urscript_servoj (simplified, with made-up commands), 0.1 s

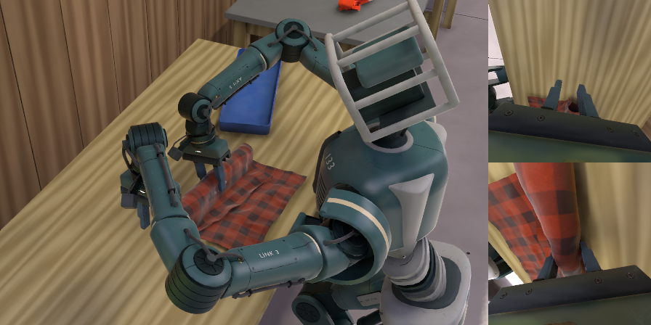R joints 110 15 -113 89 -57 78 -19, 423 -24 41, -22 2 -98, 97 -12 -22, 40. L joints 124 59 -104 108 111 -100 -49, 408 276 164, 0 1 -100, 99 -14 0, 30. Torso joints 246. Base. Camera -130 1099 1093, 30 -72 -62, -92 -40 2
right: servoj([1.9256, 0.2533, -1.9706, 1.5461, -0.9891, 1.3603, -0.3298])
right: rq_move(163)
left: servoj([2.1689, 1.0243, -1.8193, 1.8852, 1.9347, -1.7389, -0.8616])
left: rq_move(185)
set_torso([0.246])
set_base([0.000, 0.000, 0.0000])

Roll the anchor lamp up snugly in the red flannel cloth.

right: servoj([2.0119, 0.2653, -2.0025, 1.6816, -1.0964, 1.2543, -0.2145])
right: rq_move(185)
